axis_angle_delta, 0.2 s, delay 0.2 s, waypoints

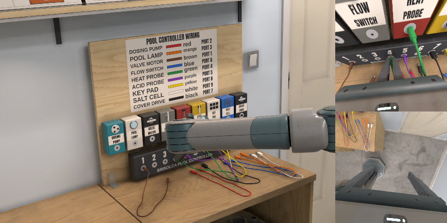R 422 -378 561, 0 0 -100, 0 -100 0, 128. L 809 273 67, 71 1 -71, 1 -100 0, 11. Base. Camera -643 1184 783, 82 -49 -29, -53 -85 -5

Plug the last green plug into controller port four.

right position: 0.2 0.1 0.0
left position: 1.5 0.0 0.1; rotation: 0.28 -0.93 0.23 1.2; gripper: 0.6
base: 0.0 0.0 0.0
